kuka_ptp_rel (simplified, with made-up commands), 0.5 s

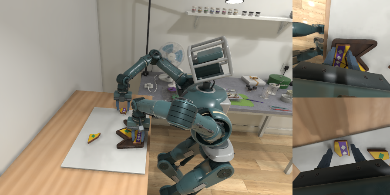R joints 124 28 -126 94 -60 72 -35, 484 -148 36, 0 0 -100, -100 7 0, 58. L joints 137 33 -131 118 -59 65 149, 379 144 43, 0 0 -100, 100 -10 0, 36. Torso joints 266. Base. Camera 383 867 695, -4 -87 -49, -100 2 6

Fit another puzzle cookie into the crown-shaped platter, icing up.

R: PTP_REL {A1 -2.12, A2 0.96, A3 2.09, A4 0.49, A5 -2.74, A6 0.71, A7 1.45}
R: GRIP(45.7)
L: PTP_REL {A1 -0.61, A2 -0.18, A3 -0.48, A4 0.26, A5 -0.77, A6 -0.88, A7 0.37}
L: GRIP(31.8)
SET_torso({t1 1.9})
